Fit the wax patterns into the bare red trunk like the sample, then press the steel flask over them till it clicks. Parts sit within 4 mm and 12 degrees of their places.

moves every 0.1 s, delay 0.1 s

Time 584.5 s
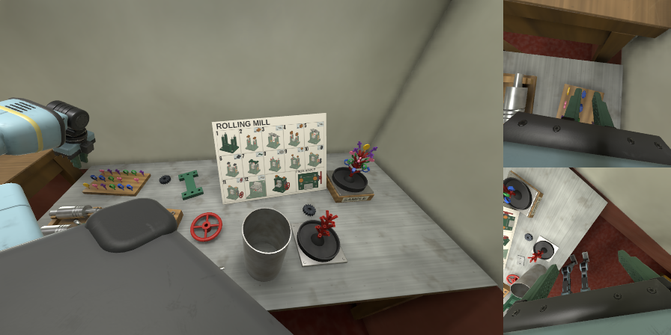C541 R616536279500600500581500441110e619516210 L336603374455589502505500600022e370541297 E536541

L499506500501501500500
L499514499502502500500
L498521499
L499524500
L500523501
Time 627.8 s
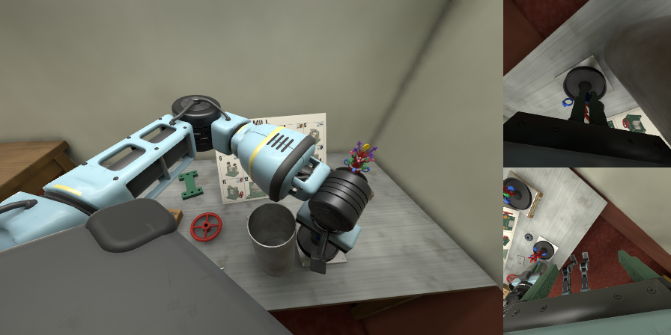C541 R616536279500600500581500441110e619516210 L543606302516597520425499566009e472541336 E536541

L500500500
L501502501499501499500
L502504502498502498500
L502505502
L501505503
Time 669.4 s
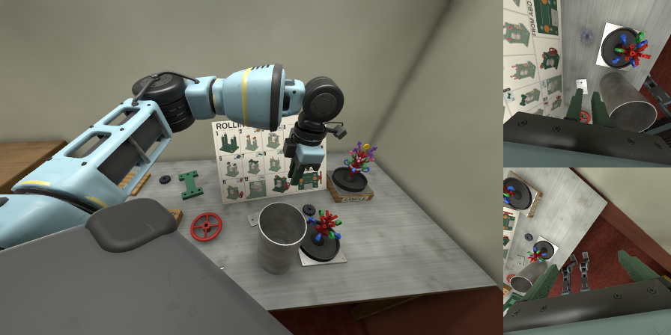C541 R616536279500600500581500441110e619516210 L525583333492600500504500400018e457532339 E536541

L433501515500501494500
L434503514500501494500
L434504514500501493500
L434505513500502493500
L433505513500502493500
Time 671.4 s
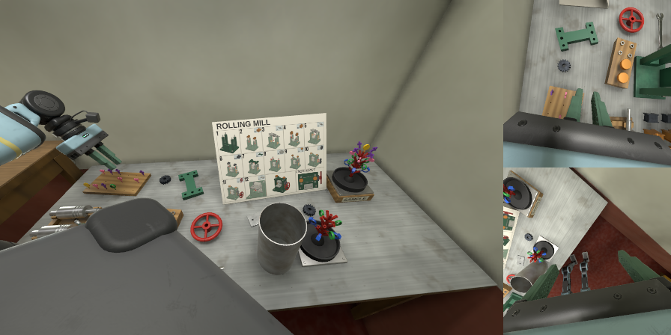C541 R617536279500600500581500441110e619516210 L383593359545589497494499400018e364552283 E536541

L455530509500501496500
L466541507500501497500
L480543505
L491537504
L498526502
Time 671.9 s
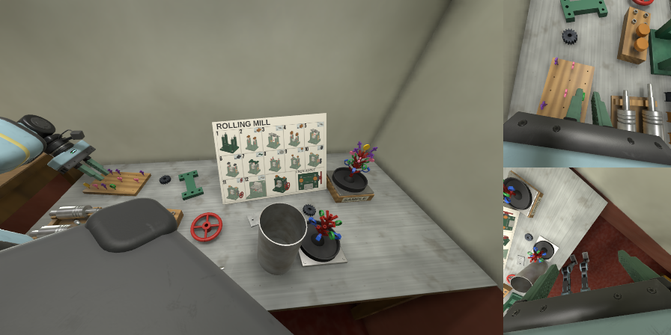C541 R617536279500600500581500441110e619516210 L365611361551586496493499400018e368552294 E536541

L499515501
L500507500
L500502500
hold
hold
L502504501
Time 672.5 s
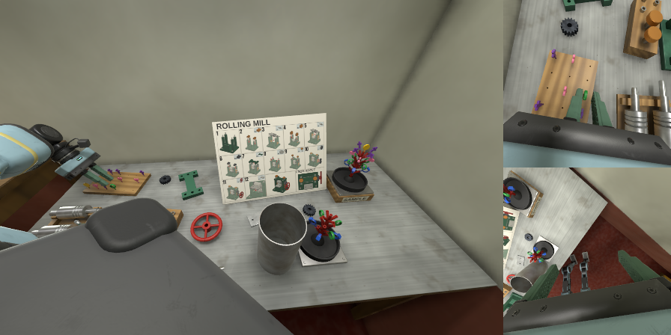C541 R617536279500600500581500441110e619516210 L364617362550586496492499400018e370553296 E536541

L503509501
L502512501
L500512501
L500510501
L500507500
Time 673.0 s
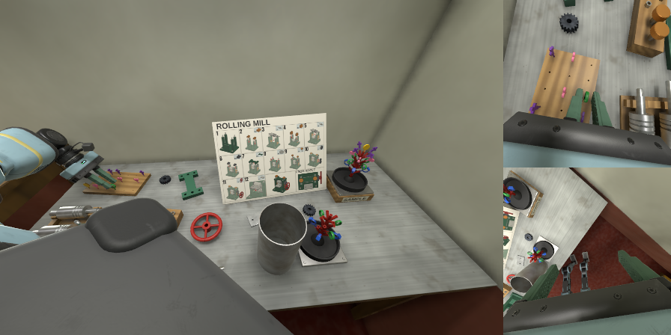C541 R617536279500600500581500441110e619516210 L365621362550586495492499400018e370553298 E536541

hold
hold
L500500500500499500482
hold
hold
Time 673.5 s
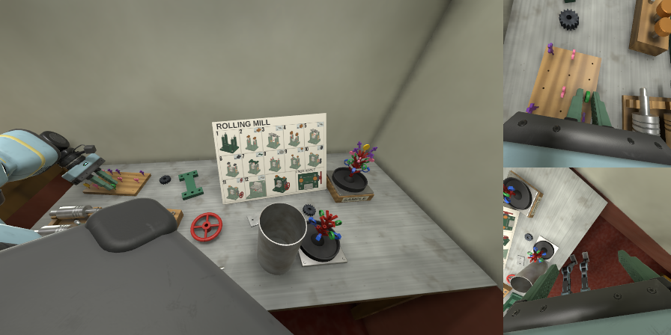C541 R617536279500600500581500441110e619516210 L365623362550586496493499400009e371553298 E536541

hold
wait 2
L500493500
L500485500
L500474499e495500492
L501464499500501499500e495499490
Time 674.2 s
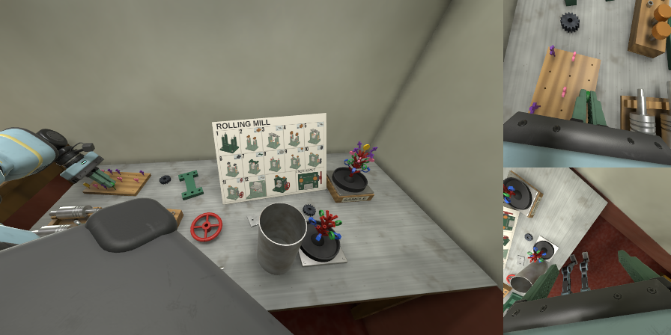C541 R617536279500600500581500441110e619516210 L365619362550587496493499400006e369553296 E536541

L508454497500504500500
L516449492499509502500
L532452488500516504500
L546465483501524505500
L556478480502529506500
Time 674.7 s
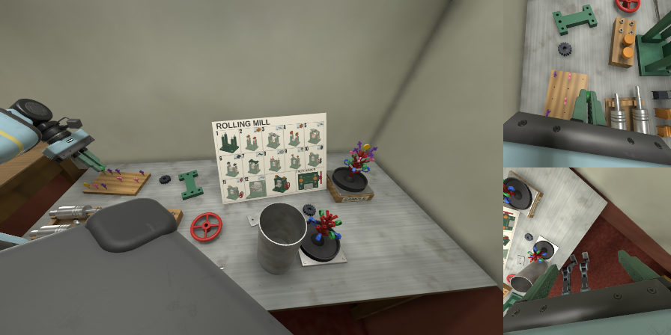C541 R616536279500600500581500441110e619516210 L372596359547588490481499402006e366550290 E536541

L560489478503531507500
L562494478503532506500
L562495479504532505500
L563496479505532505500
L563496479505532505500
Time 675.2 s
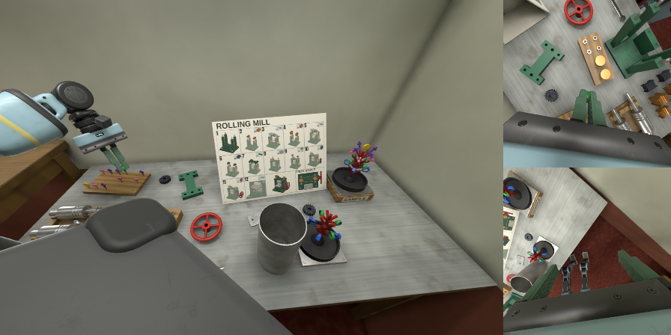C541 R616536279500600500581500441110e619516210 L402589349525594476432499427006e366548289 E536541

L563495480506533504500
L563495481506533502500
L563495482506532501500
L563496481507532501500
L564495481507532501500
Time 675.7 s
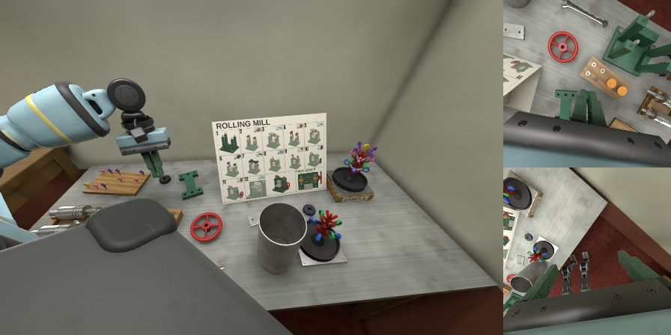C541 R616536279500600500581500441110e619516210 L435586339504598479403499477006e373545303 E536541

L564495482507532500500
L564494483507531498500e544487542
L564494483507531497500e550483539
L564493483507531497500e553482535
L564495482506532496500
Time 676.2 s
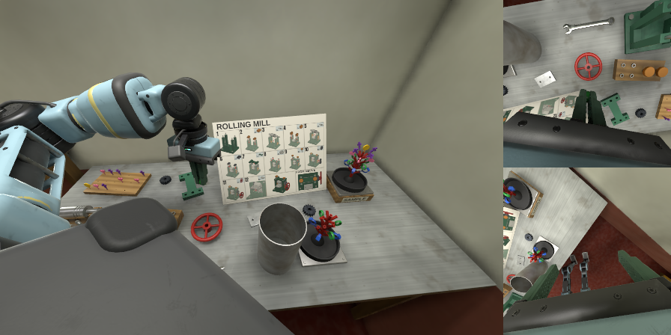C541 R617536279500600500581500441110e619517210 L473583329496600495409499541006e402538330 E536541

L565493482506532495500
L565495482505531494500e560490520
L566493482505531493500e561490514
L565493482504531493500e558492509
L566493481503532493500e559498505
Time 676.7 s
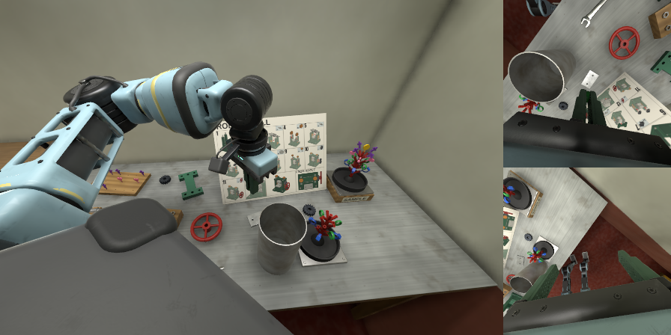C541 R616536279500600500581500441110e619516210 L504580320505600504442499582006e428533339 E536541

L564497482502531493500e555505502
L555509485502526493500
L543522488501519494500
L525530494500511496500
L510534500
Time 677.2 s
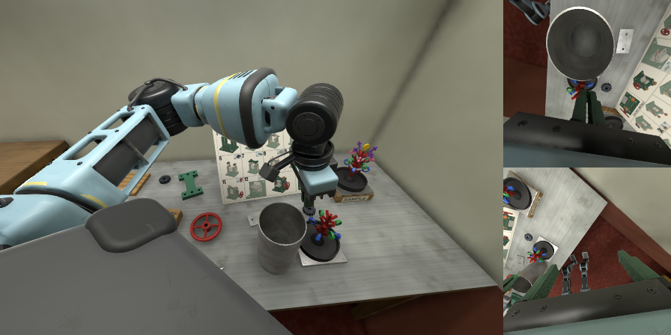C541 R616536279500600500581500441110e619516210 L537583310518598502491500600006e456538340 E536541

L503534502
L503531502
L503524501
L503516501
hold
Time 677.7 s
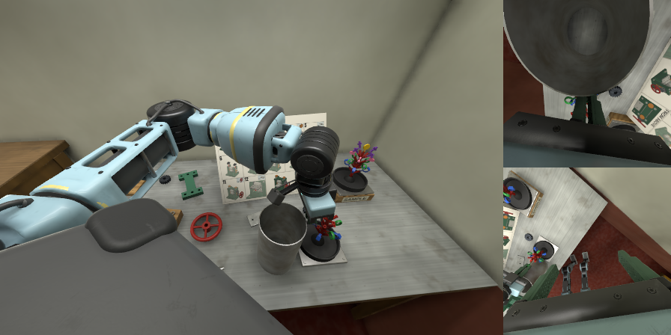C541 R616536279500600500581500441110e619516210 L539598310519598501493500600006e457545340 E536541

hold
L500500500
hold
L500501500
L501502500e503497499
L502503499500501501500
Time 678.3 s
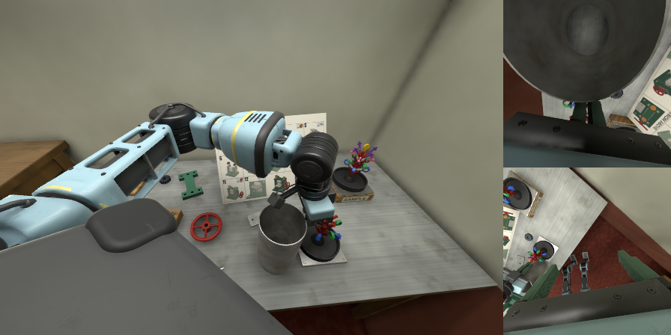C541 R616536279500600500581500441110e619516210 L539600310519598501493500600006e457546340 E536541

L502503499
L502503500
L503503500
L503503500
L502503500
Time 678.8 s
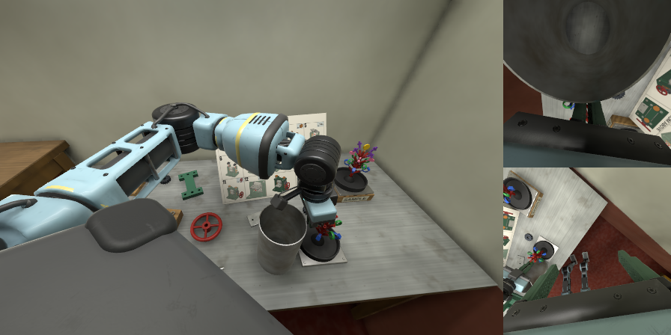C541 R616536279500600500581500441110e619516210 L541602310518598501493500600006e459546339 E536541

L502502500
L501502500
L501502500
L502502501
L504504501
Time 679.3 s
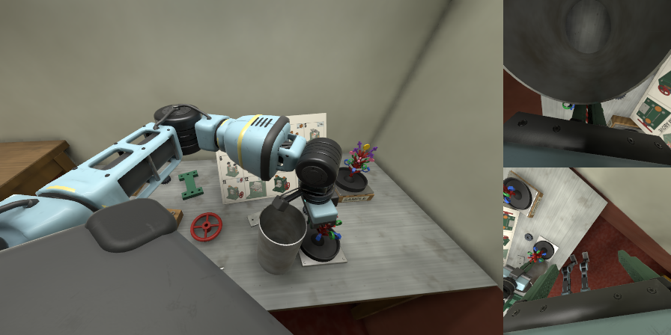C541 R616536279500600500581500441110e619516210 L542603310519598501493500600006e460547339 E536541

L504505501
L503504500
L502502500
hold
hold
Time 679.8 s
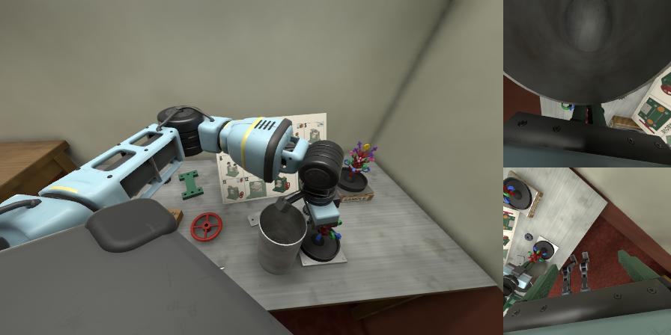C541 R616536279500600500581500441110e619516210 L543604310518598501493500600006e461548339 E536541

hold
L500500500
hold
hold
hold
L501500500500500500519
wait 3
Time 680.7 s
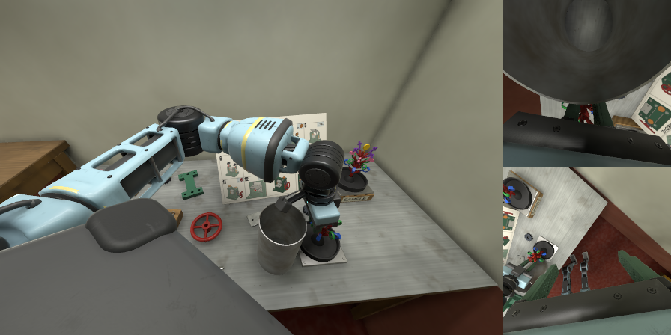C541 R616536279500600500581500441110e619516210 L543604310518598501493500600025e461548339 E536541

L499498500
L498492500
L496482500
L494471499
L490462504500498500500
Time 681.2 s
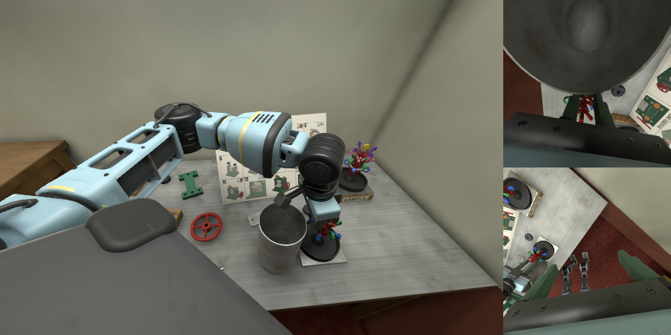C541 R616536279500600500581500441110e619516210 L542599310518598501493500600025e461546339 E536541

L483456516500493501500
L474457528499487502500e473475502
L462467535499479503500
L450479537499474504493
L441491532498471505500
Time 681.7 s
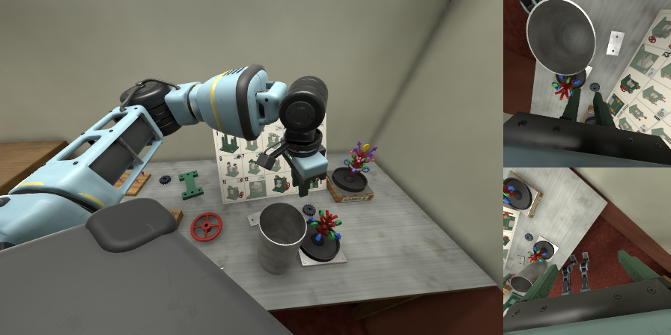C541 R617536279500600500581500441110e619516210 L525579325514599505465500594019e443535340 E536541

L437497527497469505500
L435502524497468505500e444500491
L434505522497468505500
L434507520496469504500
L434508519495469503500
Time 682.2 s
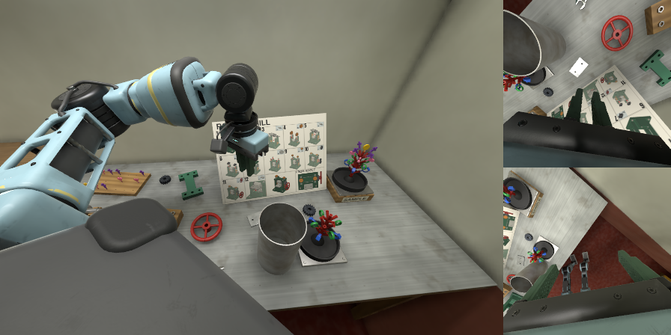C541 R617536279500600500581500441110e619516210 L494579336504600505422500563018e418536337 E536541

L435508518495468503500
L435508517495469503500
L435509517495469502500
L435509517495469501500
L436508517495469500500
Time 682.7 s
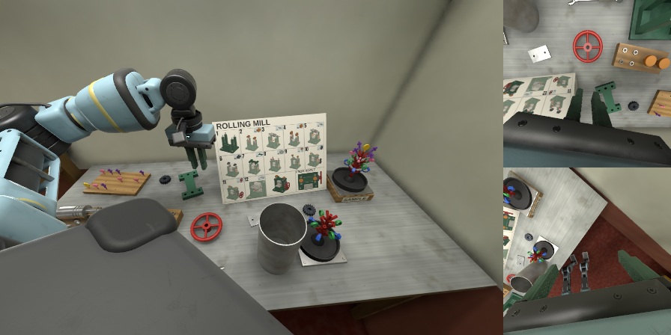C541 R617536279500600500581500441110e619516210 L458583346500600496400500509018e390542322 E536541

L436508517495469500500
L436509517495469500500
L437509517495469499500e478507471
L437509518495469498500e482508475
L437509518495469497500e486506478
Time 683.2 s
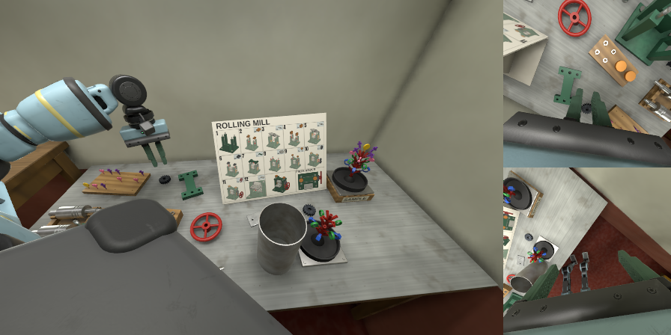C541 R616536279500600500581500441110e619516210 L420588355507599487415499448018e372545301 E536541

L437508519496469497500e490503483
L437509519497469497500
L438508519497470496500
L438510519497470496500
L440514520498470496500
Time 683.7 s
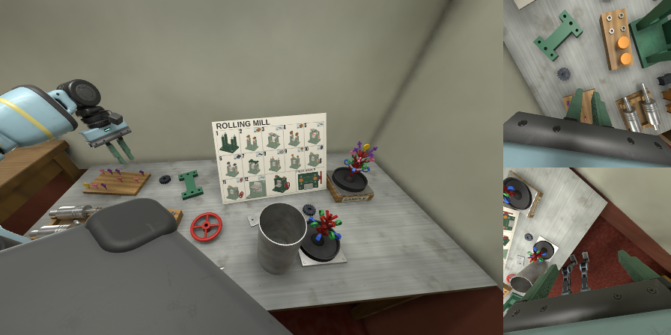C541 R616536279500600500581500441110e619516210 L387593365522597488457499410018e368547295 E536541

L445522519499472496500
L456535516500477497500
L469543512500484499500
L484542508500492500500
L494535505501497500500
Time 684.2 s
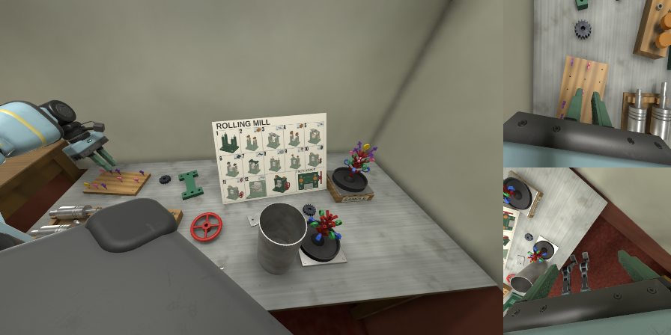C541 R616536279500600500581500441110e619516210 L366609372530595496492499400018e371547299 E536541

L499524502
L500514501
L500506501
hold
hold
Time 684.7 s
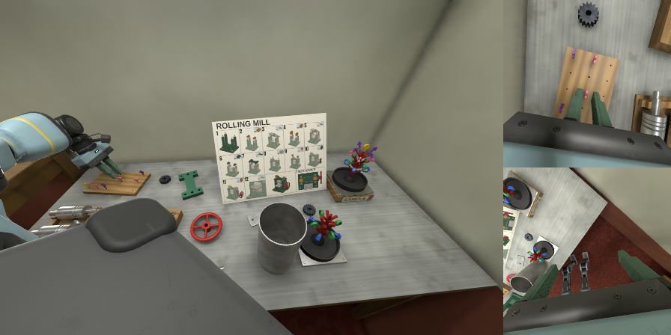C541 R616536279500600500581500441110e619516210 L365618372530595497493499400018e373548303 E536541

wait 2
L500505500
L500510500
L500512500
L500512500
L500510500
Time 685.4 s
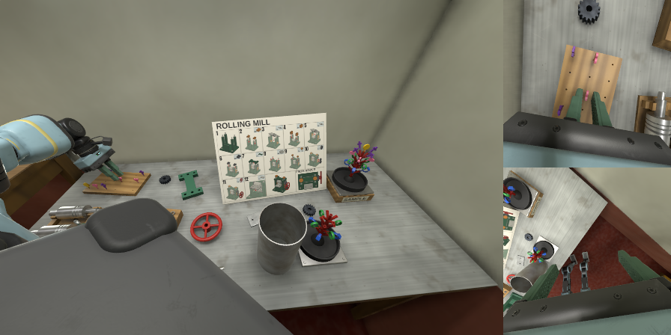C541 R616536279500600500581500441110e619516210 L365622372530595497493499400018e374548304 E536541

L500507500
hold
hold
hold
L500500500500500500483
hold
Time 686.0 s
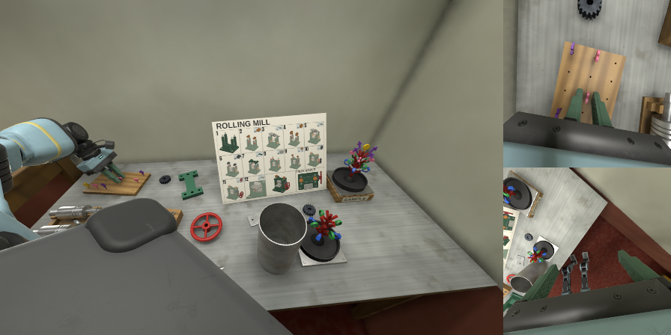C541 R616536279500600500581500441110e619516210 L365624372530595497493499400018e374548305 E536541

hold
hold
hold
hold
L500493500
L501485500
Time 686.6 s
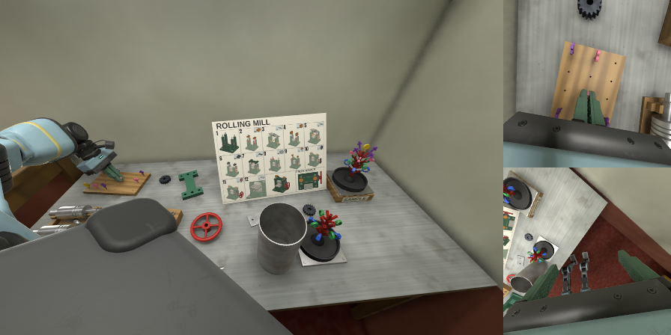C541 R616536279500600500581500441110e619516210 L365624372530595497493499400003e374548305 E536541

L500474499e495501491
L501464499
L508453498500499500500
L516448495499498501500
L529455492499496503500
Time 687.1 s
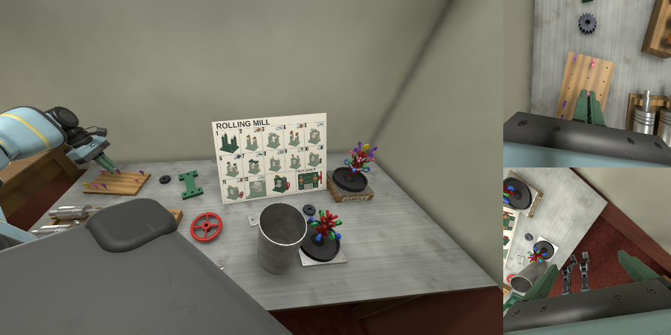C541 R616536279500600500581500441110e619516210 L367605372529596498494500400003e370547297 E536541

L542466490499495504500e491501482
L553478488499494505500e493503485
L559487486499492506500e495501489
L563492485499491506500e498499495
L565494485499491506500e502498505
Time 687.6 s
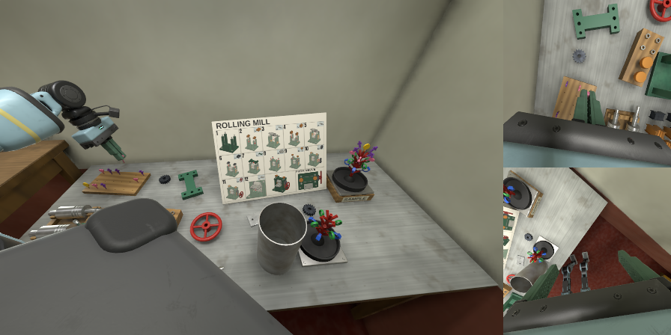C541 R616536279500600500581500441110e619516210 L393591366519598501506500400003e366547291 E536541

L566495485498492506500e506498513
L565494485498492506500e510496521
L564495484498492506500e515496528
L565494485498491506500
L564495485497491506500
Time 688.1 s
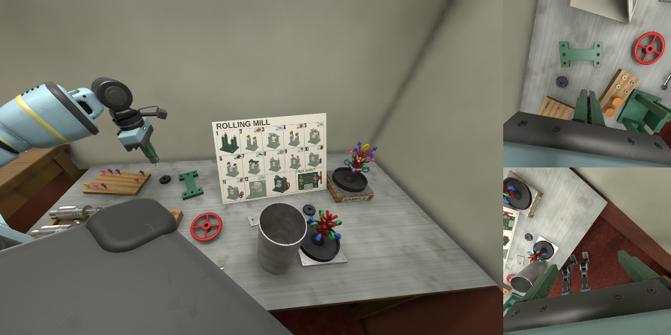C541 R617536279500600500581500441110e619516210 L427588358507600502522500402003e373545303 E536541

L564496484497491506500
L564497484497491506500
L564497484498491506500
L564498484497491506500
L564498484497491506500e557490538
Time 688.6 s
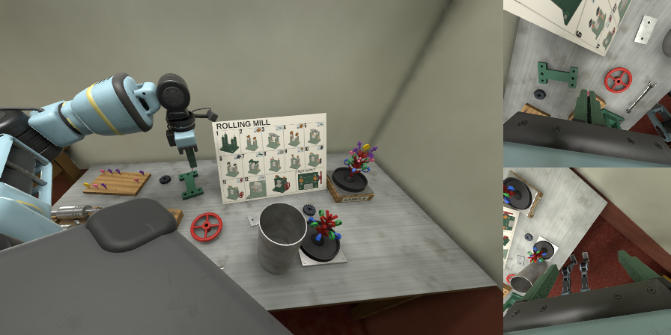C541 R617536279500600500581500441110e619516210 L458586351496600499536500407003e390543322 E536541

L564499484497491506500
L564498484497491506500
L564500484496492505500
L565501484496492505500
L565501483497491505500e572497509
